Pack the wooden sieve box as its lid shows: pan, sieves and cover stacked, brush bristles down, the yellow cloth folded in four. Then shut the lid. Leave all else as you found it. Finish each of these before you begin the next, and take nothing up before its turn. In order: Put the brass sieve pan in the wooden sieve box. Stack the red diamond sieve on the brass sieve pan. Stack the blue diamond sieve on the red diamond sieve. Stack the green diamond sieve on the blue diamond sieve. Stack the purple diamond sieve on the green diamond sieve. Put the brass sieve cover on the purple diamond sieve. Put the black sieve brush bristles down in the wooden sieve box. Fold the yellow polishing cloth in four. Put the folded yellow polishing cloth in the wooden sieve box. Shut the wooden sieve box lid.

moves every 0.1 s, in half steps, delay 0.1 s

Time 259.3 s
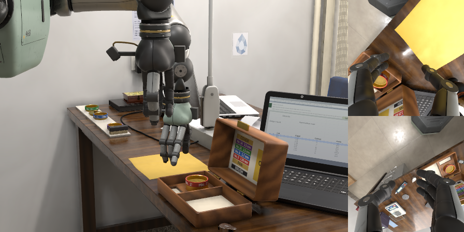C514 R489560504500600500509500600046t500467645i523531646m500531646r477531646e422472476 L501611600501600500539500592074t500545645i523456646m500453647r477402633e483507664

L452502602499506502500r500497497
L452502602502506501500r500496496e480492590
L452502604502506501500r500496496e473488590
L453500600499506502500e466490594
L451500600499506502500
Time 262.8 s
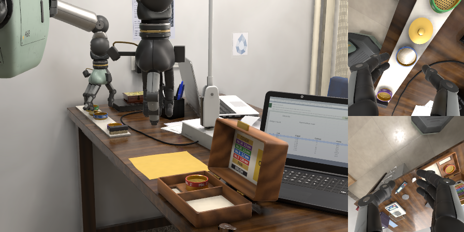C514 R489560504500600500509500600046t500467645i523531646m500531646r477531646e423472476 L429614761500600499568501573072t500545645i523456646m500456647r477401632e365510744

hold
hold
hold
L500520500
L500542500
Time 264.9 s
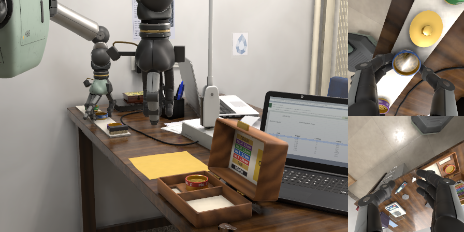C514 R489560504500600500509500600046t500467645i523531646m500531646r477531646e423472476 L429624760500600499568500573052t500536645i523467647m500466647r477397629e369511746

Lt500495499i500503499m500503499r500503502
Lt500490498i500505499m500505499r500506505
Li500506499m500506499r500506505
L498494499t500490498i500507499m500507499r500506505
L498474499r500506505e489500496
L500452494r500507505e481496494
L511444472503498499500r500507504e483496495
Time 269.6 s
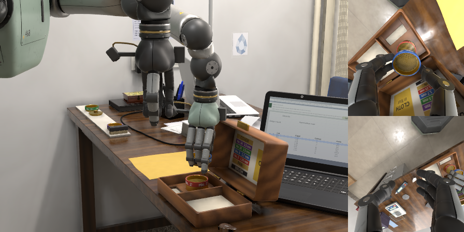C514 R489560503500600500509500600046t500467645i523531646m500531646r477531646e422471476 L518604568500600500534500594050t500534645i523467646m500467647r477422645e473510624

hold
hold
hold
L496496505
L496496507
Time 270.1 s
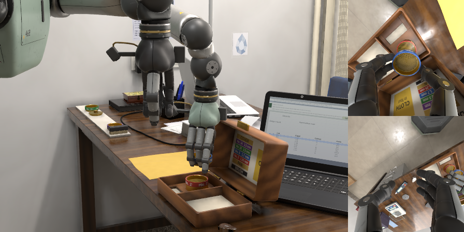C514 R489560504500600500509500600046t500467645i523531646m500531646r477531646e422472476 L518604568500600500534500594050t500534645i523467646m500467647r477422645e473510624

hold
hold
hold
L490516505498500493500
L485532508495500488500
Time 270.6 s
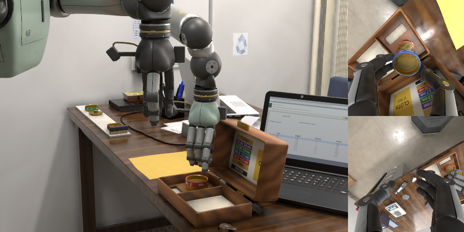C514 R489560504500600500509500600046t500467645i523531646m500531646r477531646e422472476 L518604568500600500534500594050t500534645i523467646m500467647r477422645e474510625

L485536508495498488500
L488532505495500490500e508512520
L491526501
L497518501
L495512503
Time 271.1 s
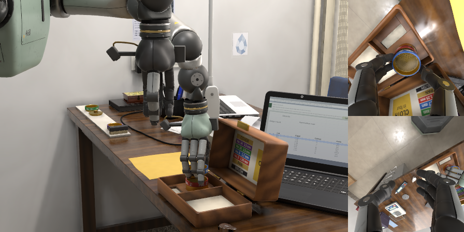C514 R489560504500600500509500600046t500467645i523531646m500531646r477531646e422471476 L516613569509600497534500594050t500534645i523467646m500467647r477422645e477512632

L492506506
L494504504503500505500
L499506502505500512500
L502506501505500512500
L502504501503500509500
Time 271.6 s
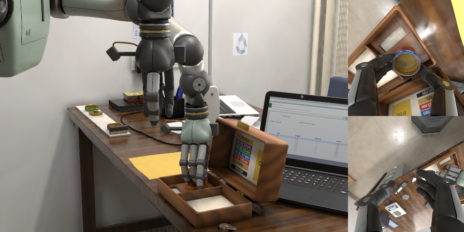C514 R489560504500600500509500600046t500467645i523531646m500531646r477531646e423471476 L515615569505600498534500594050t500534645i523467646m500467647r477422645e476515629

L500502500
hold
hold
hold
Lt500494499i500506499m500506499
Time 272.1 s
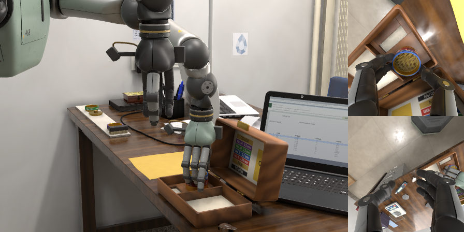C514 R489560504500600500509500600046t500467645i523531646m500531646r477531646e423471476 L516616569500600500534500594050t500534645i523467646m500467647r477422645e473517624

Lt500498500i500502500m500502500
Lt500501500i500499500m500499500
hold
Lt500501500i500499500m500499500
Li500499500m500499500
Lt500502500i500497500m500497500
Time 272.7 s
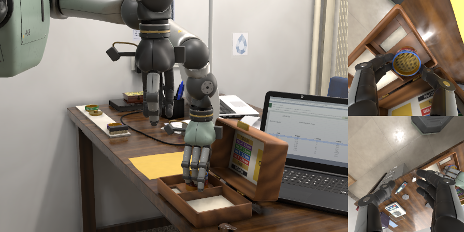C514 R489560504500600500509500600046t500467645i523531646m500531646r477531646e423471476 L516616569500600500534500594053t500536645i523466646m500466647r477422645e473517624

Lt500502500
Lm500498500
Lr500491495
L497494503r500484491
L497472503r500483491
L494450511t500502500i500498500m500498500r500487492
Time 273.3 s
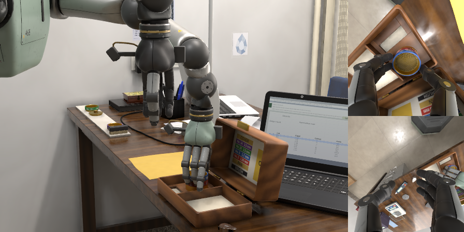C514 R489560504500600500509500600046t500467645i523531646m500531646r477531646e423471476 L516616569500600500534500594057t500538645i523463646m500463647r477412640e473516624

L481452540t500505500i500495500m500495500r500490492
L466470573500502500500t500507500i500493500m500493500
L459484596499506502500r500497497
L454496603499506502500e524482615
L452500604500506500500
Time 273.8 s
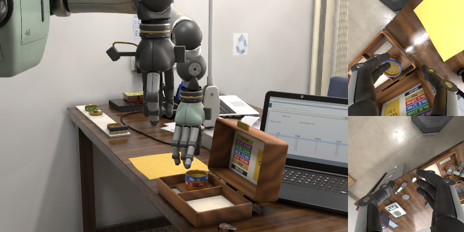C514 R489560504500600500509500600046t500467645i523531646m500531646r477531646e422472476 L508607588501600499537500593069t500544645i523457646m500457647r477405636e482508652

L451502602502506501500r500495496
L453500600501504503500t500501500
L452502602499504502500r500495496
L452502602499506502500r500496497
L452502604501506503500r500496496e479494598
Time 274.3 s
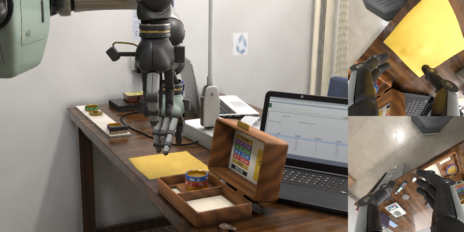C514 R489560504500600500509500600046t500467645i523531646m500531646r477531646e422472476 L496608612501600500541500591071t500545645i523456646m500457647r477401632e482506675

L452502602502506501500e473492590
L452502602500506500500e464494591
L454502603500504500500r500496496
L452502602499504502500r500496496
L452502602502506501500
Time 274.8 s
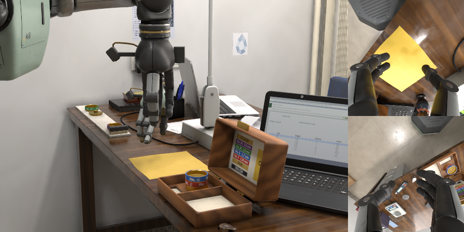C514 R489560504500600500509500600046t500467645i523531646m500531646r477531646e422473476 L484609640501600500545500589071t500545645i523456646m500457647r477401632e473505703

L452504604502506501500
L453502600e429500584
L453502600500504500500e416498584
L455502601500506500500
L452504604500506500500
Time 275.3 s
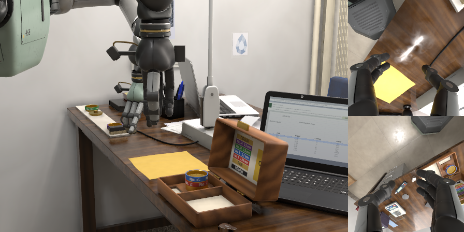C514 R489560504500600500509500600046t500467645i523531646m500531646r477531646e423471476 L472610668500600500550500587071t500545645i523456646m500457647r477401632e453505728

L452500602502506501500
L451502602502506501500
L452502602
L452502602500504500500
L456502599500506500500
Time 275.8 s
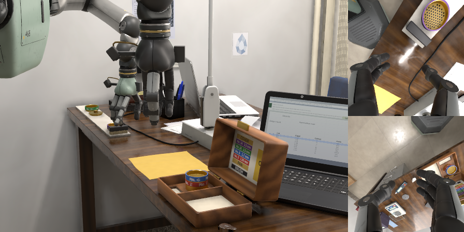C514 R489560504500600500509500600046t500467645i523531646m500531646r477531646e422472476 L459611696500600500554500584071t500545645i523456646m500457647r477401632e419510747

L453502600502506501500
L452504602502504501500e394500504
L452502602502506501500e406486497
L453502600502506501500e418484493
L453500600502504501500e430482490
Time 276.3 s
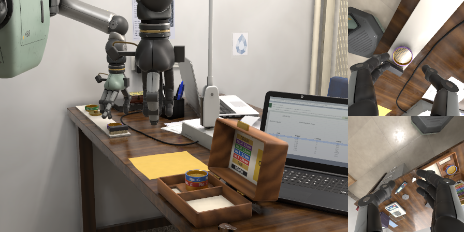C514 R489560504500600500509500600046t500467645i523531646m500531646r477531646e423472476 L446612726500600499559500581071t500545645i523456646m500457647r477401632e383512749

L452500602502504501500e440482489
L454502599500506500500
L454502599500506500500
L453502600503506499500
L453502600503504499500e471498491
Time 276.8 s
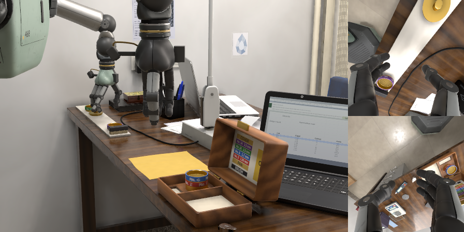C514 R489560504500600500509500600046t500467645i523531646m500531646r477531646e423472476 L434613754500600500563500578071t500545645i523456646m500457647r477401632e369507746

L453502600500504500500
L453502600500506500500
L454500599502506501500
L454500599502504501500e511498504
L455502595500504500500e521502507
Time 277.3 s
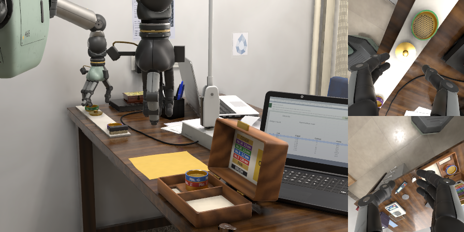C514 R489560504500600500509500600046t500467645i523531646m500531646r477531646e423472476 L422614782500600500566500575071t500545645i523456646m500457647r477401632e368506745

L465500577501504498500e519502506
L471500558502504501500
L485498527502502501500
L493496508
hold
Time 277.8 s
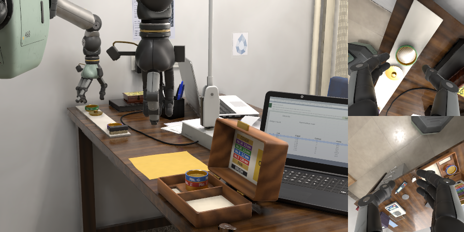C514 R489560504500600500509500600046t500467645i523531646m500531646r477531646e423472476 L416614795500600499568500573071t500545645i523456646m500457647r477401632e372506747

hold
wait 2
L499500497
L500500494
hold
hold
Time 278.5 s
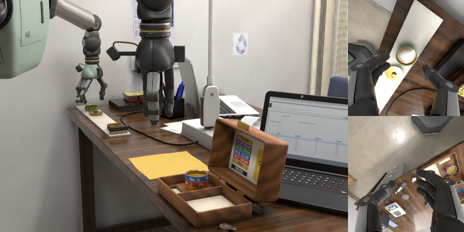C514 R489560504500600500509500600046t500467645i523531646m500531646r477531646e423472476 L416614794500600500568500573071t500545645i523456646m500457647r477401632e372506746

L497518503
L494540504
L495544503
L496534501
L496518499
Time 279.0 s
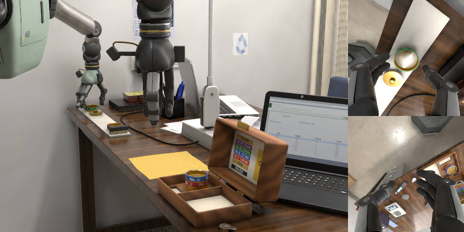C514 R489560504500600500509500600046t500467645i523531646m500531646r477531646e423472476 L416622795500600500568500573071t500545645i523456646m500457647r477401632e376509748

L497504497
hold
Lt500498500i500502500m500502500r500496497
L498498499t500495500i500505500m500505500
hold
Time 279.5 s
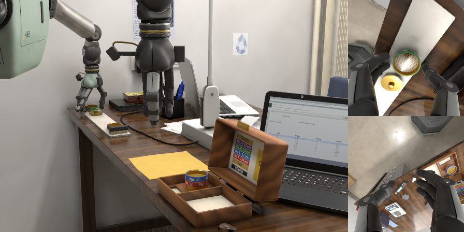C514 R489560504500600500509500600046t500467645i523531646m500531646r477531646e423472476 L415624795500600500568500573071t500545645i523456646m500457647r477401632e376509748

Lt500495500i500505500m500505500
Lt500495500i500505500m500505500
Lt500495500i500505500m500505500
Lt500495500i500505500m500505500
Lt500495500i500505500m500505500
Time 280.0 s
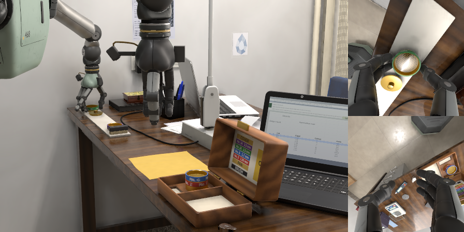C514 R489560504500600500509500600046t500467645i523531646m500531646r477531646e423472476 L415624795500600500568500573056t500538645i523464646m500464647r477397629e376509748

Lt500495500i500505500m500505500
Lt500500499i500505500m500501500
Lt500498500i500501500m500502500
Lt500494499i500503499m500504499r500503502
Lt500490499i500505499m500507499r500506505
Li500506499r500506505
L498494499t500490498i500507499m500507499r500506505
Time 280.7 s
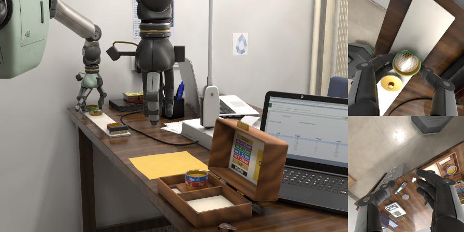C514 R489560504500600500509500600046t500467645i523531646m500531646r477531646e423472476 L415624795500600500568500573050t500535645i523468646m500467647r477401632e376509748

L498472499m500508499r500506505
L500450494r500507505e474490496
L510444468500498500500r500507504
L525452443500496500500r500507504
L534468419500496500500r500507504
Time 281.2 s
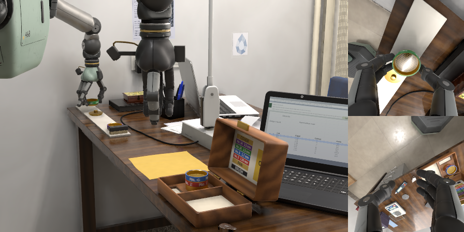C514 R489560504500600500509500600046t500467645i523531646m500531646r477531646e423472476 L417616793500600500568500574050t500534645i523468646m500467647r477410639e371507746

L541484406500496500500r500507504
L544492401500496500500r500507504e489506496
L544494403500496500500e498512499
L544494403498494499500r500504502e508510502
L545494399498494499500e517510505
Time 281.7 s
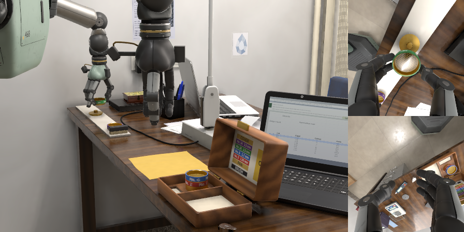C514 R489560504500600500509500600046t500467645i523531646m500531646r477531646e423472476 L428611768500600501565500576050t500534645i523468646m500467647r477419644e366507745

L542494400500496500500e525506508
L545492399500496500500e534510511
Re500500500 L542492402498494499500e544500512
L542492402498494499500e556488514
L543494398498496499500e567496515
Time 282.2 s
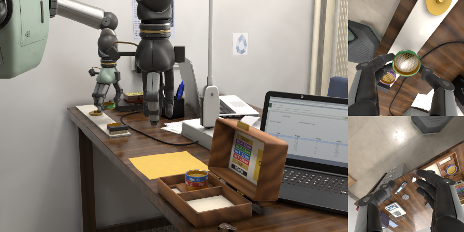C514 R489560504500600500509500600046t500467645i523531646m500531646r477531646e423472476 L440610742500600501560500580050t500534645i523468646m500467647r477421645e373508747

L544494401500496500500e574510513
L545494399500496500500
L544494401500494500500
L542494402498494499500
L542492400498496499500
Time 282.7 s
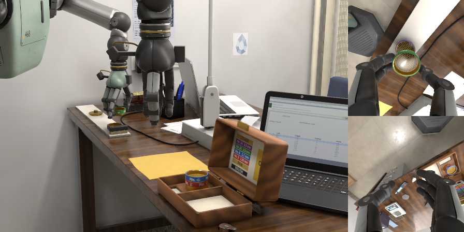C514 R489560504500600500509500600046t500467645i523531646m500531646r477531646e423472476 L452608714500600501557500582050t500534645i523468646m500467647r477421645e395510750

L542492402498496499500
L544494401498494499500
L544494403500494500500e625506464
L543494400500496500500e627502452
L545492399500496500500e626488442
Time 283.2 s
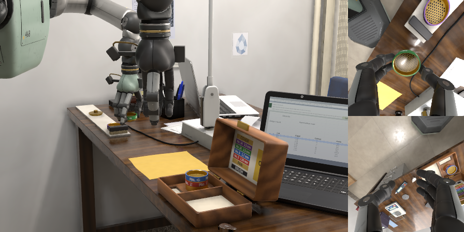C514 R489560504500600500509500600046t500467645i523531646m500531646r477531646e423472476 L464607687500600500553500585050t500534645i523468646m500467647r477421645e425513745

L542492400498494499500e619476431
Re504502501 L544492403498494499500e611466422
L542494402500496500500e603466413
Re503500503 L542492400500496500500e595472407
L544492401500494500500e581488404
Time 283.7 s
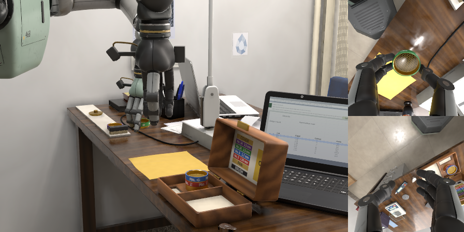C514 R489560504500600500509500600046t500467645i523531646m500531646r477531646e422473476 L476606661500600500549500587050t500534645i523468646m500467647r477421645e456507725

L543492405498494499500e565496408
L542494402498496499500e559496408
L542492402499496497500e553476401
L543494400498496499500e546478395
L544494403500494500500
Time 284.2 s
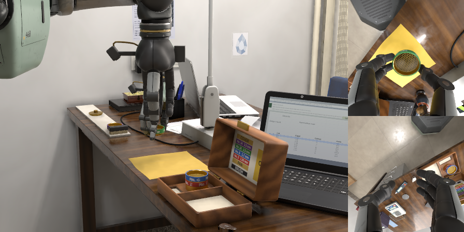C514 R489560504500600500509500600046t500467645i523531646m500531646r477531646e422472476 L488604634500600500545500589050t500534645i523468646m500467647r477421645e474503699

L544492403500494500500
L543492405499496497500
L543494405499496497500
L541494404498494499500e510500392
L541494404500494500500e502488383
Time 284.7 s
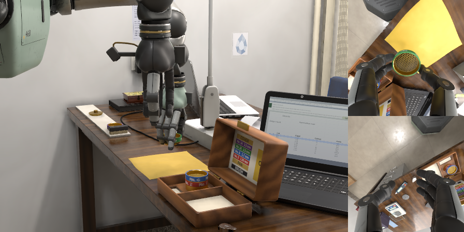C514 R489560504500600500509500600046t500467645i523531646m500531646r477531646e422472476 L501603607500600500540500592050t500534645i523468646m500467647r477421645e482503672

L543492405501496498500e494490382
L544490403499496497500e487502384
L543492405498496499500e478514384
L541494412498494499500
L531496428
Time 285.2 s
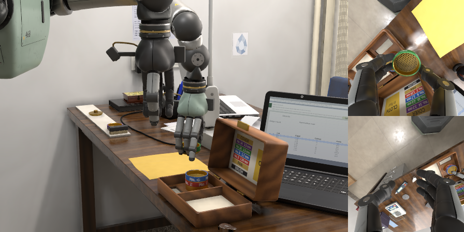C514 R489560504500600500509500600046t500467645i523531646m500531646r477531646e422472476 L513601580499600500536500593050t500534645i523468646m500467647r477421645e479502640

L522494452
L509496478
L501496496
L501498504501498498500
hold
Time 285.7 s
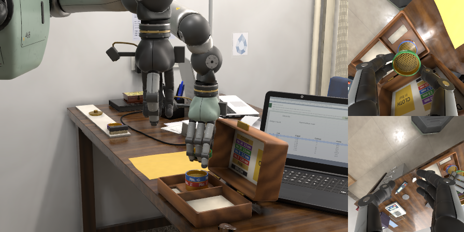C514 R489560504500600500509500600046t500467645i523531646m500531646r477531646e422472476 L518601567499600500535500594050t500534645i523468646m500467647r477421645e473506624

hold
hold
hold
L496498505
L496496507
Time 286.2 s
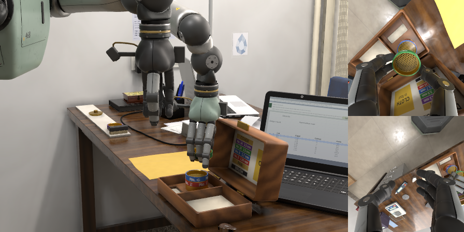C514 R489560504500600500509500600046t500467645i523531646m500531646r477531646e422472476 L518601568500600500534500594050t500534645i523468646m500467647r477421645e473506623

L496496507
hold
hold
L490516505498500493500
L483530507496500486500
